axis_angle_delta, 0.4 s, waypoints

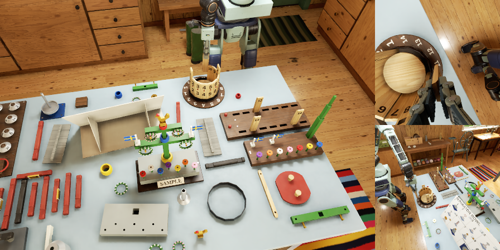R 305 -263 157, 1 1 -100, -98 22 -1, 9. Base. Camera 1403 -585 1108, -57 12 -81, 20 98 0

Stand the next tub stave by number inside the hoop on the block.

position: 2.2 -1.5 -0.8; rotation: -0.81 0.54 -0.22 0.5; gripper: 0.1
base: 0.0 0.0 0.0
